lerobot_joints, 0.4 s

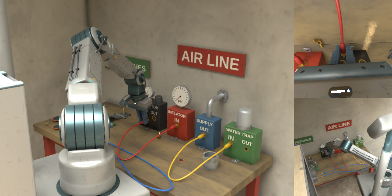R joints -61 62 -33 75 34 38 9, 583 434 66, 26 6 -96, -21 98 1, 13. Torso joints 585. Camera -330 -740 660, 59 74 -31, 78 -62 0
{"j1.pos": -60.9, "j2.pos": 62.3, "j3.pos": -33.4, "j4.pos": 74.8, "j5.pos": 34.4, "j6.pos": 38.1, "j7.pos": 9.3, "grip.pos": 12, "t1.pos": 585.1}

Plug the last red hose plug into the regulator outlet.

{"j1.pos": -60.9, "j2.pos": 63.7, "j3.pos": -34.9, "j4.pos": 72.5, "j5.pos": 34.5, "j6.pos": 40.0, "j7.pos": 13.5, "grip.pos": 0, "t1.pos": 585.2}
